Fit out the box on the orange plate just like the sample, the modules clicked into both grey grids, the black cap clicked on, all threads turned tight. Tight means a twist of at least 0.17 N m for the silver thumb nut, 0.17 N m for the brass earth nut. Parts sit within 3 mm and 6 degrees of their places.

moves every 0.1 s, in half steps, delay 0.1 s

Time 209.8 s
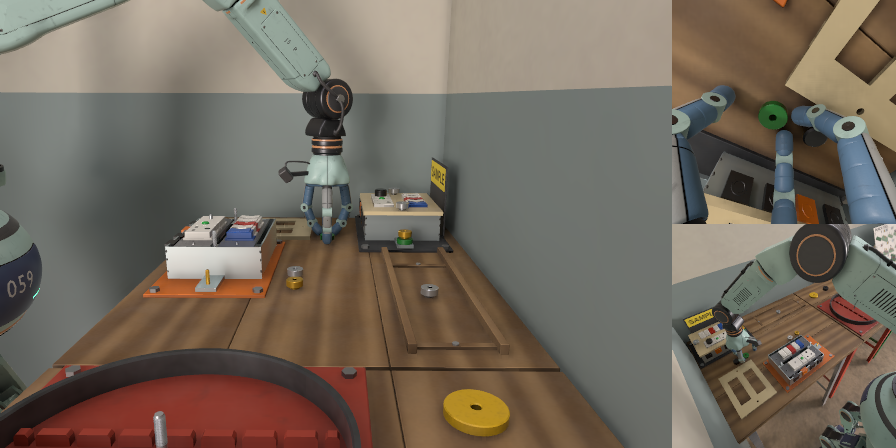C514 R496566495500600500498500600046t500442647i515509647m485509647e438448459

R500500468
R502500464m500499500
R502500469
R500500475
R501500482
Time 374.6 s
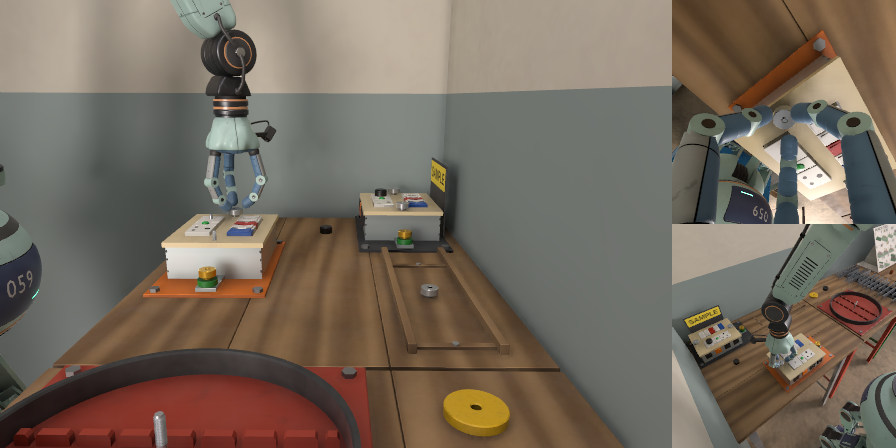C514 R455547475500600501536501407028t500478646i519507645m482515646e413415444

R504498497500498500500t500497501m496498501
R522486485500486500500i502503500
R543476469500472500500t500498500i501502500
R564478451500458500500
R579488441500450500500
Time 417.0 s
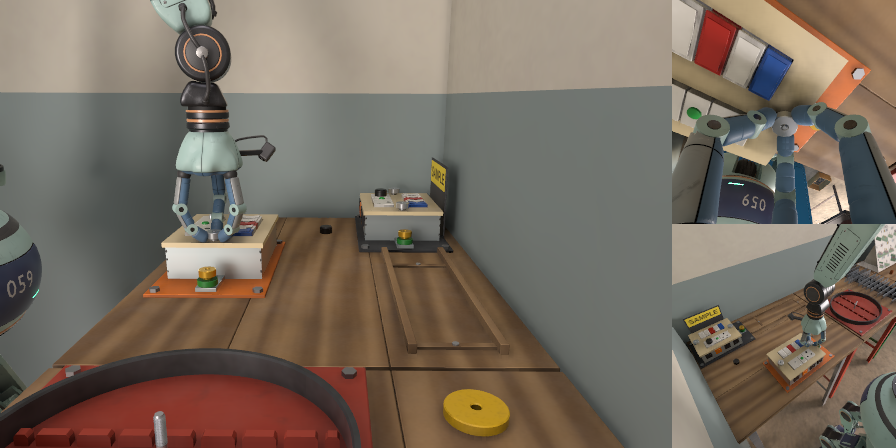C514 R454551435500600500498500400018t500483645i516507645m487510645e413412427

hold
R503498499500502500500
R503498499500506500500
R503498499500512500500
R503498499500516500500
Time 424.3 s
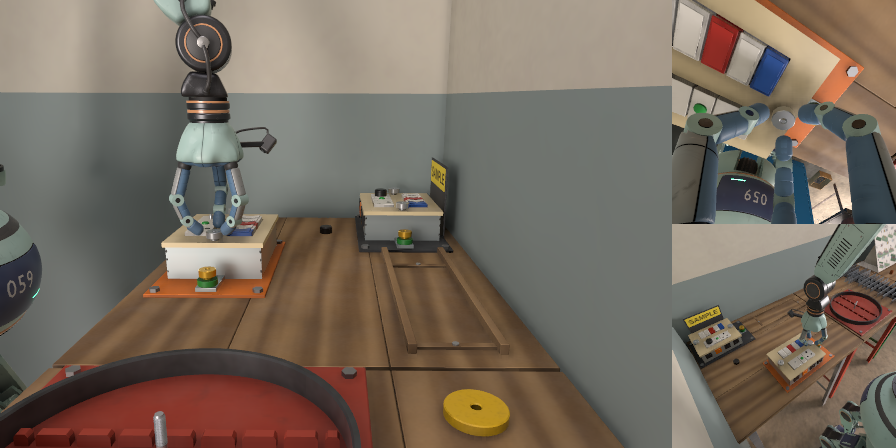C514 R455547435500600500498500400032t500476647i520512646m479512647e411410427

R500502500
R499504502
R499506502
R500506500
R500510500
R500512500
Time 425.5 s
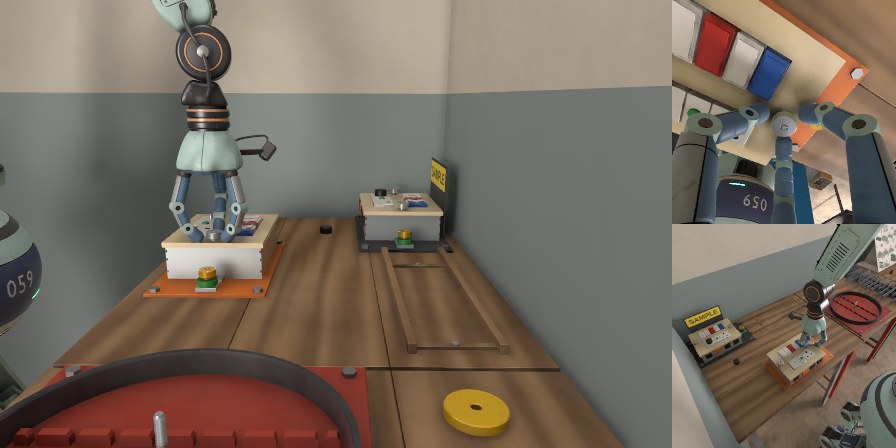C514 R455550435500600500498500400031t500477647i520512646m479512647e413412427

Rt500505500m504498500
Rt500505500i496498500m504498500
Rm504497500
Rt500499500i496498501m500499500
Rt500512494i487492493m515491492
Rt500523487i474485481m527484481
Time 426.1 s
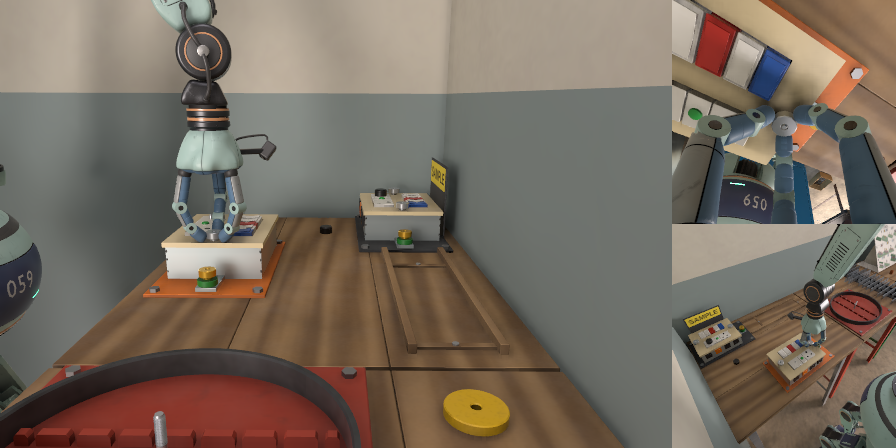C514 R455550435500600500498500400021t500482647i516509647m483509647e413412427

R500502500500502500500t500527484i469483475m532482475
R500500500500506500500t500529482i467482473m534480472
R500500500500512500500t500529481i467482472m534479471
R500500500500514500500m534478471
R498498499500514500500i466483472
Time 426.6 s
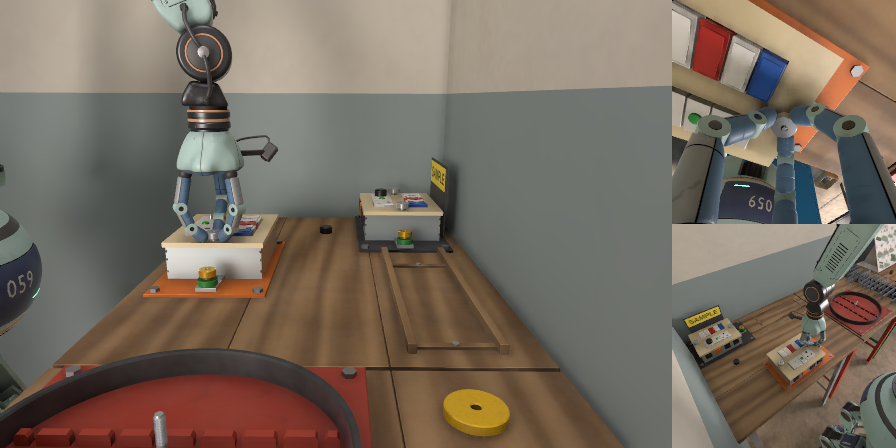C514 R455551435500600500490500400018t500484645i515506645m486511646e414412427

R498498499500514500500t500523486i471487479m528479477
R498498499500512500500t500522488i473489482m525480480
R500498500500512500500t500524485i470488478m528477476
R500498500500514500500t500527483i466487474m531476472
R498498499500514500500t500528482i465486472m532474470
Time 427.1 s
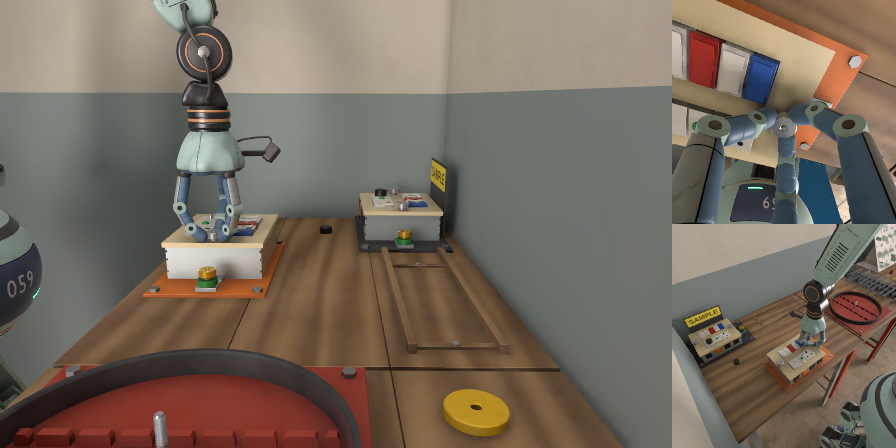C514 R455550435500600500478500402018t500484645i515505645m486511646e414412427

R498498499500514500500
R500498500500514500500i464488472
R500498500500514500500
R500498500500514500500
R498498499500514500500i463490472m532475471
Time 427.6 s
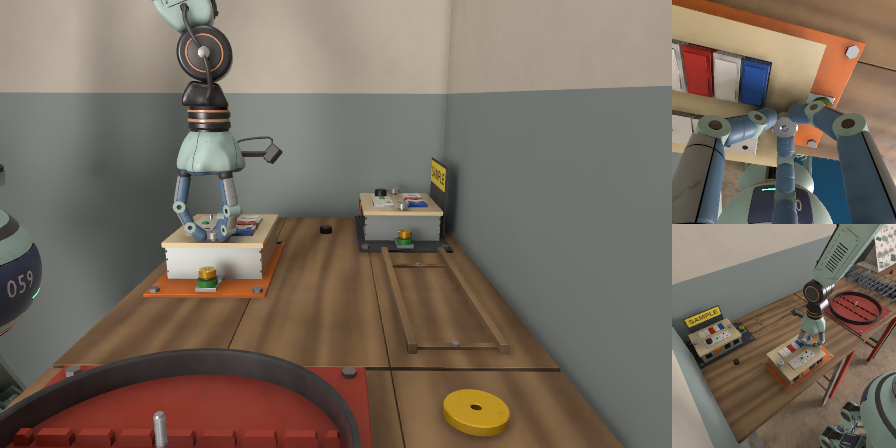C514 R455551435499600500466500406017t500484645i516504645m486510646e414412427

R498498499500514500500
R498498499500514500500t500527483i462491472m531473470
R498498499500514500500
R498498499500514500500i461493472m530472470
R498498499500516500500
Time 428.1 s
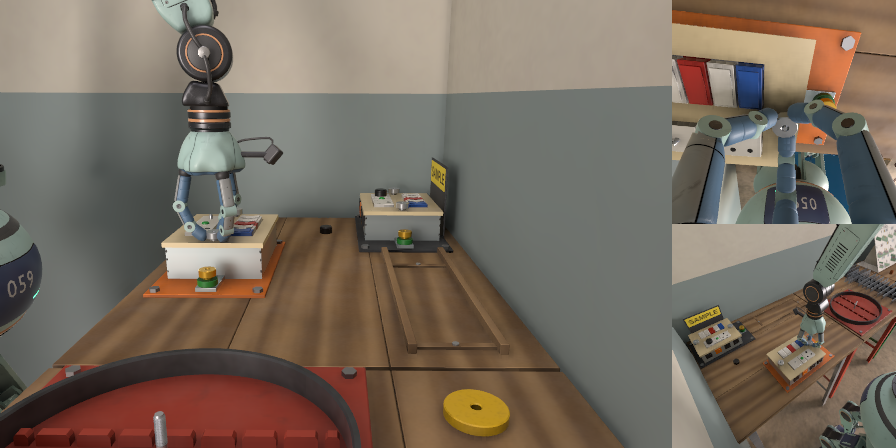C514 R455551435499600500455500411017t500485645i517503645m486511646e414412427

R498498499500516500500
R498498499500514500500i461493472m530471470
R498498499500514500500
R498498499500516500500
R500498500500516500500t501527483i460494472m529470469
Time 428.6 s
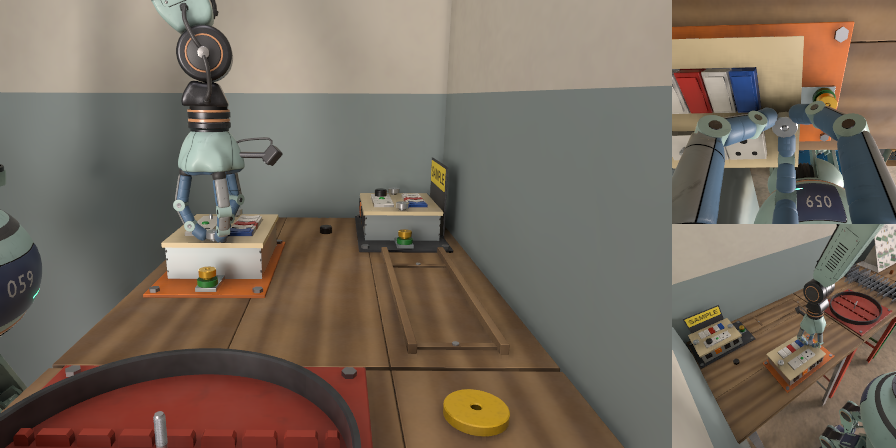C514 R455551435500600501444500417017t500484645i516505645m487511645e414412427

R500498500498516499500
R498498499498514499500
R498498499500510500500t501527483m528469470
hold
hold
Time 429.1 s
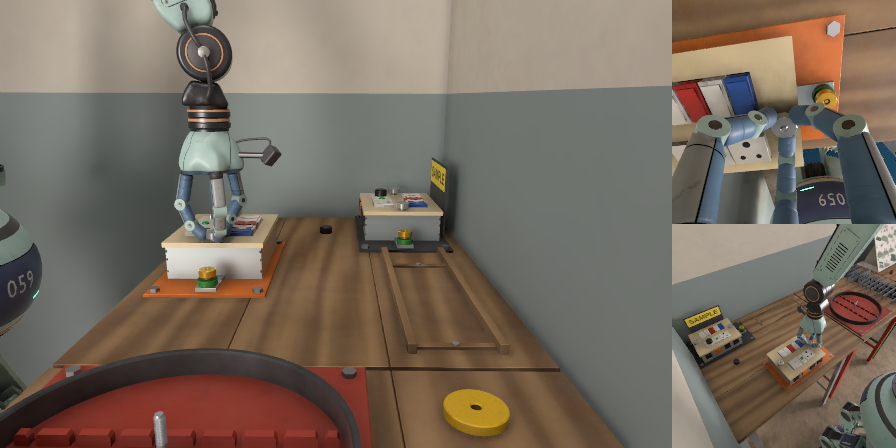C514 R455550435500600500437500422017t500484645i514506645m486512646e414412427

Rt501527483i462495473m529468470
hold
Rt501527483m529467469
R496500503
R496500503500506500500
R496500503500512500500
R496500503500514500500
R496500503500514500500t501527483i464494474m528466468
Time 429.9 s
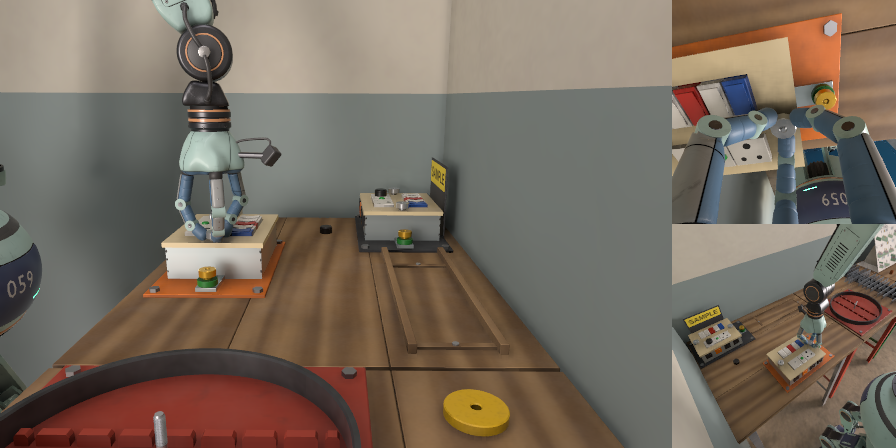C514 R455550435500600500433500425017t500484645i513507645m485512646e414412427

R496500503500514500500
R496500503500516500500
R496500503500516500500
R496500503500514500500
R495500504500514500500t501527483i464495475m528465468
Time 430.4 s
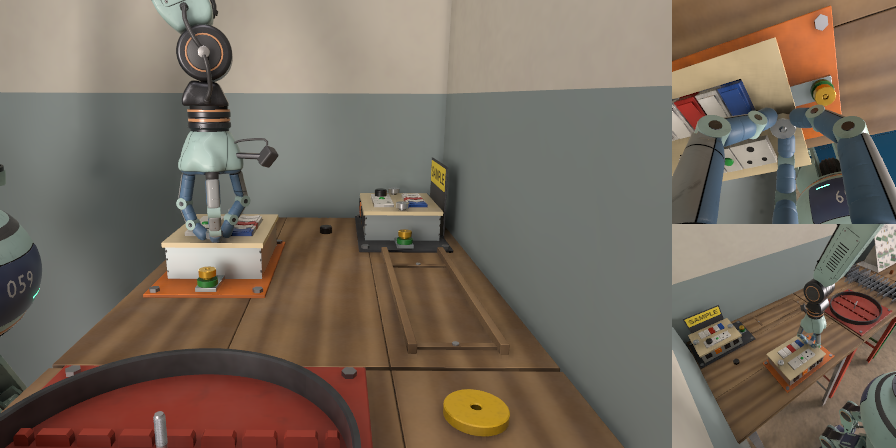C514 R455550435500600500425500434017t500484645i513507645m485512646e413412427

R497500505500516500500
R501500503500516500500t501529482i487485489m527466467
R494500494501514503500t500526484i502484499m527501485
R491498495502512501500t500522487i505487502m525504488
R491500495500512500500t500521489i504489501m523504491
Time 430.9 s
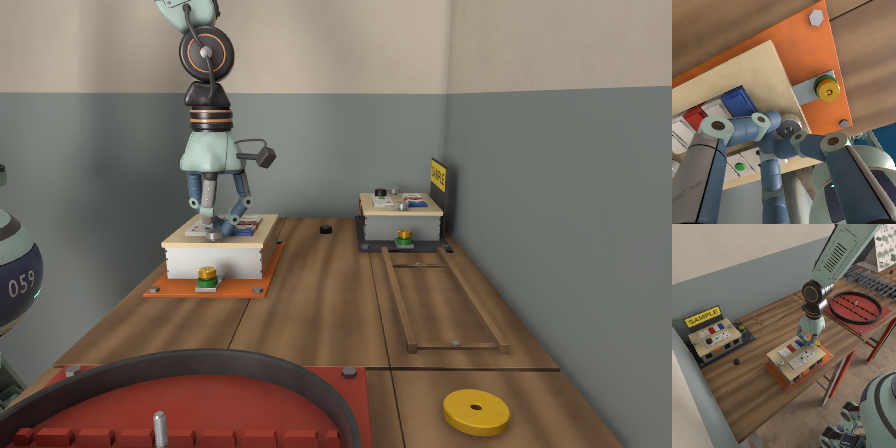C514 R456550436500600501417501444010t500489645i488505632m491489638e414412427

R491500495499514502500t500496501i523506513m494516508
R491500495499510502500
Rt500497499i522507512
Ri524507512
Rt500502498i525509513m502507502
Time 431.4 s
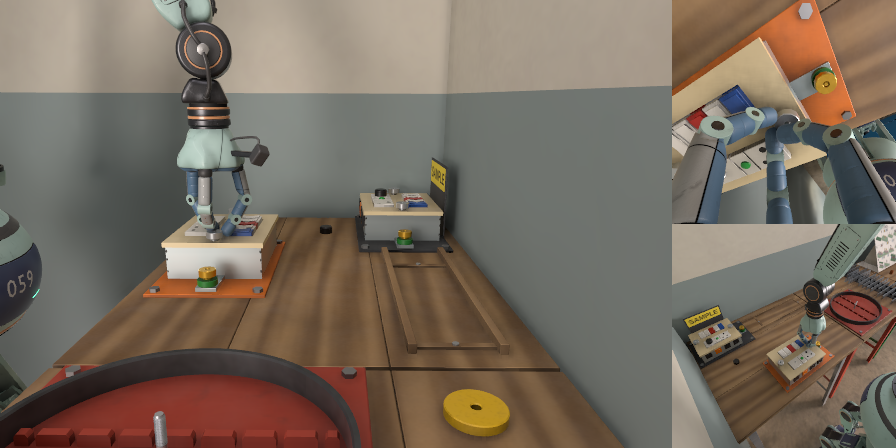C514 R455549436500600501413501451010t500483646i497503637m483503646e413411427

R501500498500500500500i528510514m503505501
Rt500503498i531511514m504505500
R501506498t500503499i533511513m504504499
Rt500501501i534512512
Rt500500502i535513512m501499499
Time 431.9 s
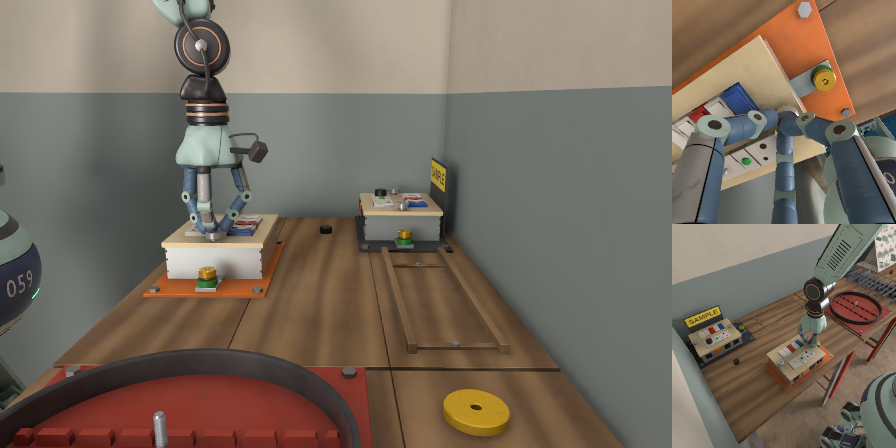C514 R455548436500600501413501451008t500485645i503503641m487511647e412411427

Rt500493502i543517511m494500500
R502508492t500489501i548521509m492501500
R504508489i551522508
R503510490t500496500i542520506
R503506495i509506501
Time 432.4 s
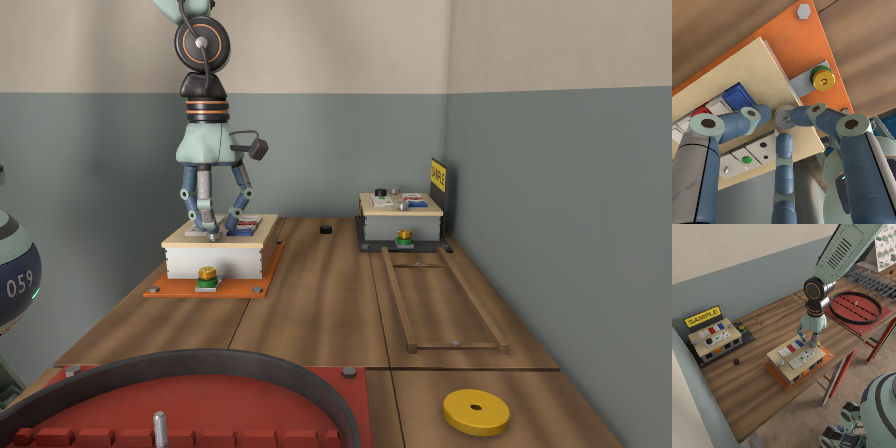C514 R455549435500600501413500451046t500475647i541518651m480511647e412411427

R501496498i479493498
R498496499i473490497
R500498500500494500500i481492497
R500498500500486500500
R500500500500466500500i496498499
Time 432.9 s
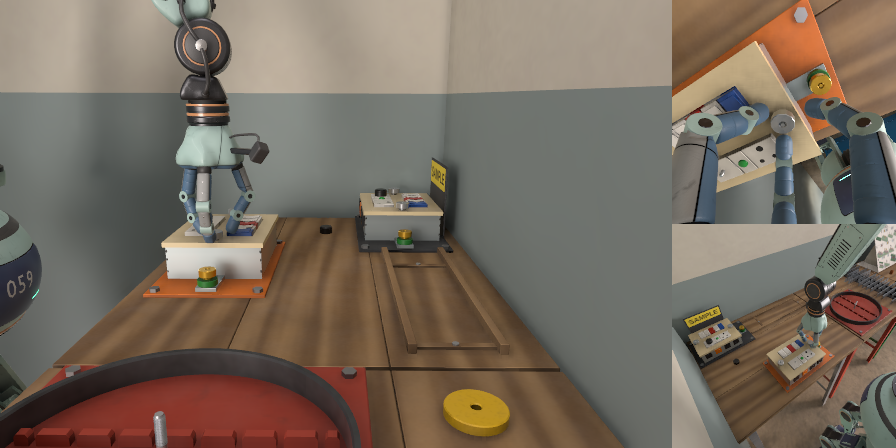C514 R455548434500600501414500448035t500475647i524513648m480512647e412411427

R500500500500442500500
R500500500500426500500
R500500500500420500500
R500500500500418500500
R500502500500420500500
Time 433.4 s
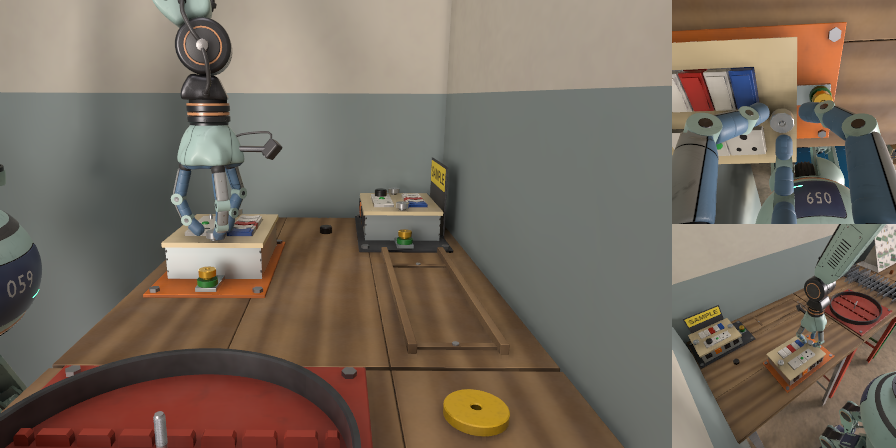C514 R455548434500600500458500409033t500475647i522512647m480512647e412411427

R500502500500436500500
R500502500500458500500
R500502500500478500500
hold
R500500500
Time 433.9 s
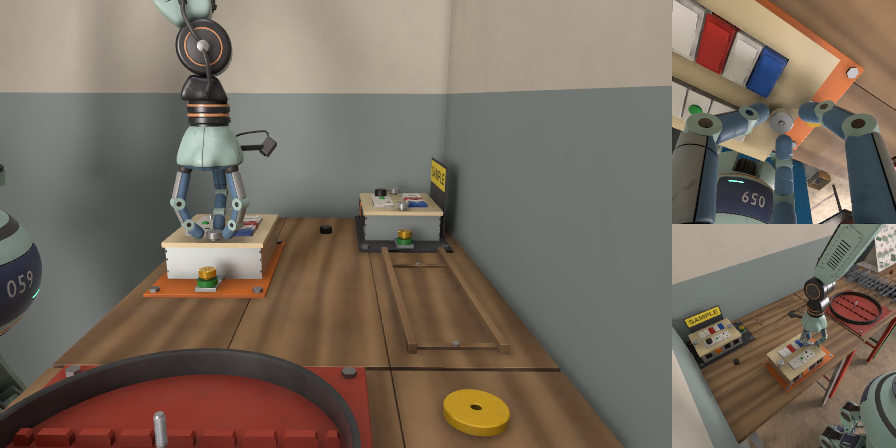C514 R455549434500600500500500400033t500475647i522512647m480512647e412411427

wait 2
R499500502
R498498503
R498498503
R499500502
R500508500
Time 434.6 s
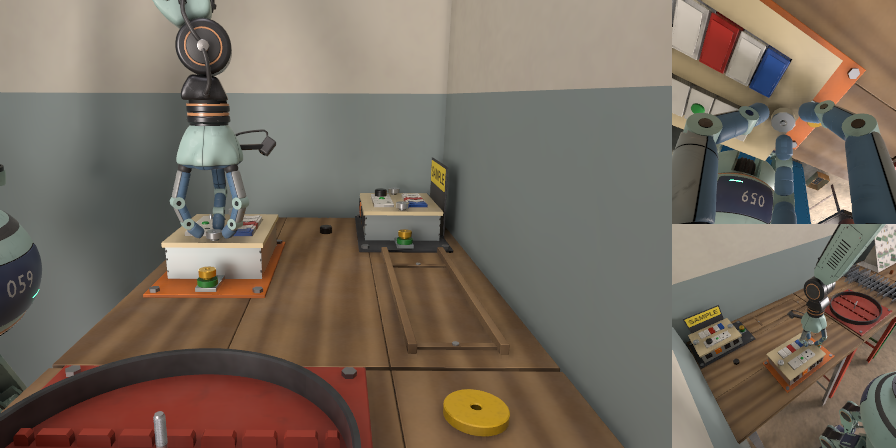C514 R455548435500600500500500400033t500475647i522512647m480512647e412411427

R500514500
R500512500
hold
hold
Rt500505500i495497500m505497500
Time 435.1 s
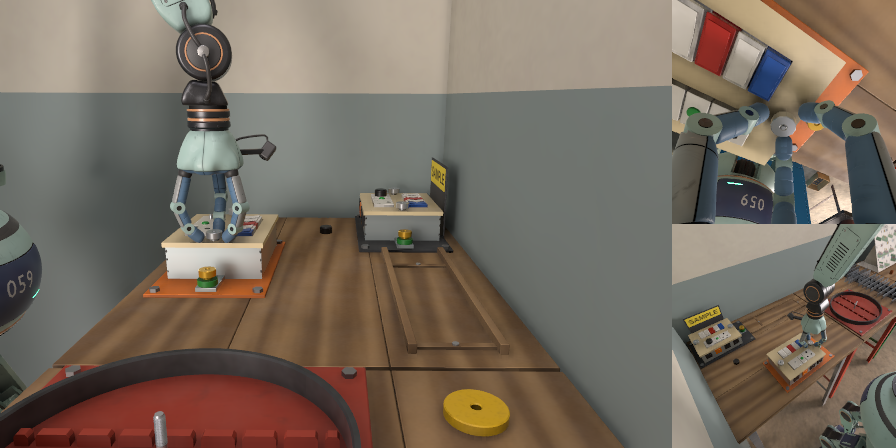C514 R455550435500600500500500400033t500475647i521512647m480512647e413412427

hold
Rt500505500m505497500
Rt500505500i495497500m504498500
Rt500506497i492496496m508495496
Rt500517491i478488486m522487486
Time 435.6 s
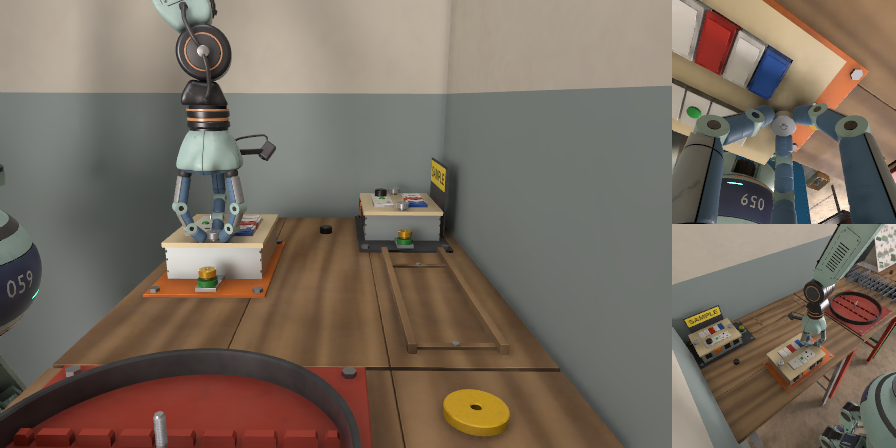C514 R455550435500600500500500400021t500481647i516509647m484509647e413412427

Rt500526483i468482474m533481473
Rt500527482i467481472m534480471
R500500500501506498500t500527483i467481472m534480471
R500500500501512498500
R500500500500514500500
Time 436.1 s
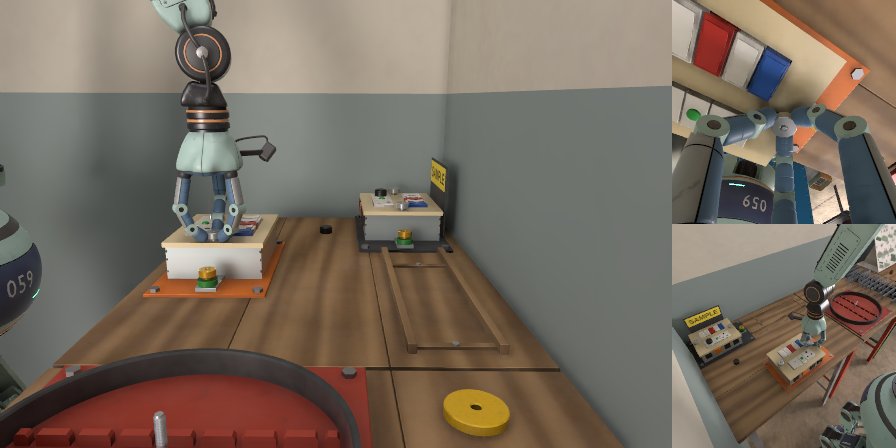C514 R455551435500600500495500400017t500483645i515508645m486509645e413412427

R500500500500514500500
R502500501500514500500
R502500501500514500500
R502500501500514500500i465483472m532477472
R502500501500514500500
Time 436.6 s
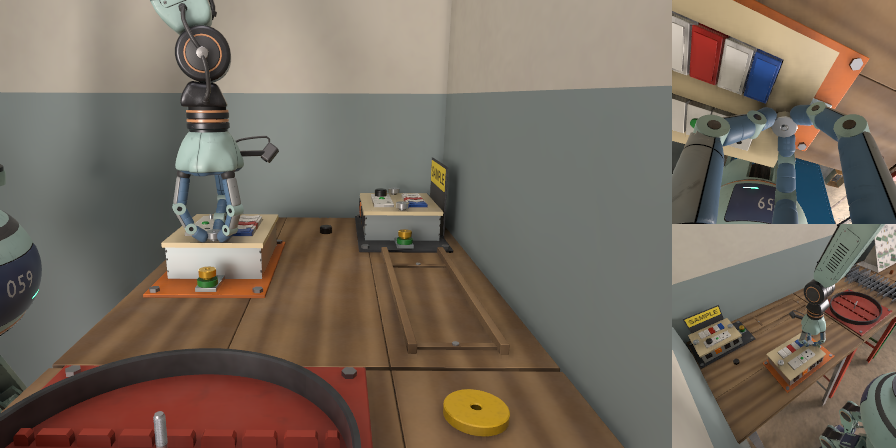C514 R455551435500600500483500402017t500484645i516506645m487511645e414412427

R503500499500514500500
R503500499502516501500i464486472m530476472
R503500499502516501500
R503500499500514500500i463487472m529474472
R502500501500514500500
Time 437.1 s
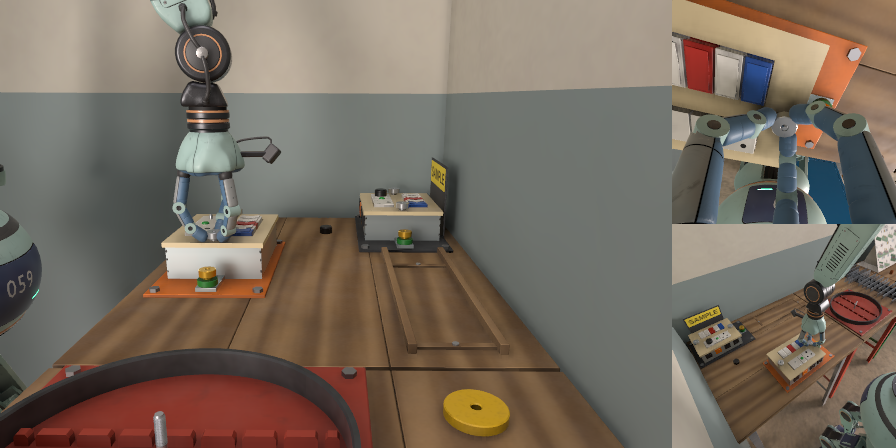C514 R455551435500600501470500405017t500483645i516505645m488512645e414412427

R500500500500516500500
R500500500500516500500i463489473m529472472
R500500500500514500500
R500500500500514500500i463491473m528470471
R499500502500514500500
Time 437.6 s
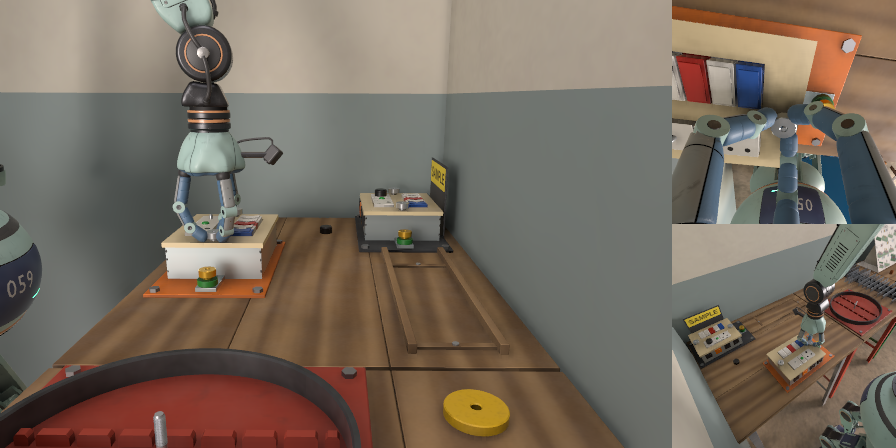C514 R455551435500600501458501409017t500484645i515504645m488513645e414412427

R499500502500514500500i463492473m527469471
R499500502500514500500
R499500502498516499500t501526483i462494473m526467471
R499500502498516499500
R499500502500514500500t501526483i462496474m525465471
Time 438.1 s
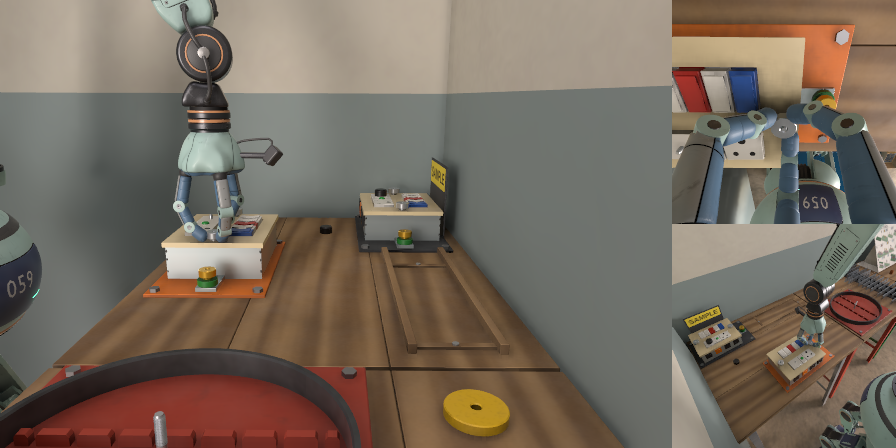C514 R455551435500600500447500415017t500484645i515503645m489514645e414412427

R497500501500514500500
R497498501501510498500t501526483i461497474m524463470
Rt501526483i461499474
Rt501526483m523462469
Rt501527483i461500474m523461469
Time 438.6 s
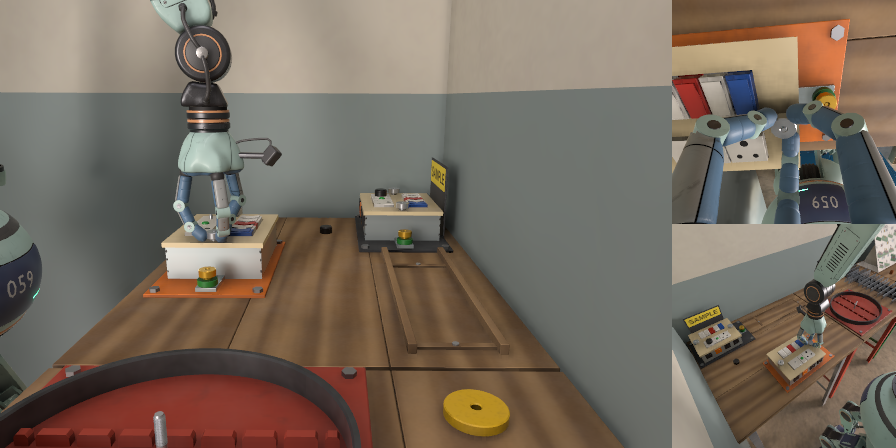C514 R455551435500600501442501418017t500484645i515503645m489514645e414412427

Rt501527483i461500475
Rt502527483i461501475m522460469
R499500502500504500500t502527483i464494475
R504500500500508500500t501530480i489475484m524470473
R499500493499512502500t500524485i504484501m529502484
R495498493500514500500t500521488i506489505m527507489
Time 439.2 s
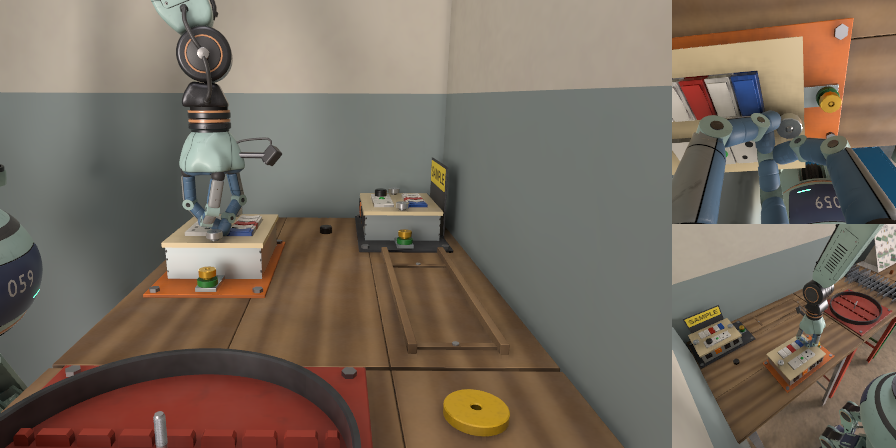C514 R456551436500600501439501421016t500489642i484502627m490483635e414412428

R493498492500514500500t500519489m526508490
R492498489499514502500t500493504i524509514m495521509
R492500489499510502500t500492504i524508514
Rt500493502i523510513
R498506495500502500500i524510513
